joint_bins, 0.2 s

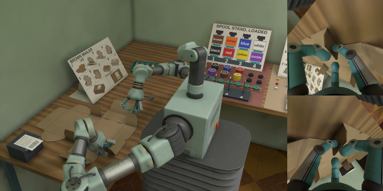R joints 65 55 -63 125 -114 92 128, 400 -150 854, 0 48 -88, -1 88 48, 10, tips 0 -1 147, 17 9 108, -16 10 108. L joints 69 56 -68 125 -112 87 131, 397 149 856, 0 -48 -88, -1 88 -48, 9, tips 0 0 147, 16 -9 108, -16 -10 108. Torso joints 267. Base. Camera -234 1002 1817, 37 -76 -54, -90 -43 -1

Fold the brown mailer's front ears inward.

132 118 125 129 123 129 139 17 128 128 128 128 128 128 128 128 128 130 117 127 130 122 130 140 18 128 128 128 128 128 128 128 128 128 128 128 128 128
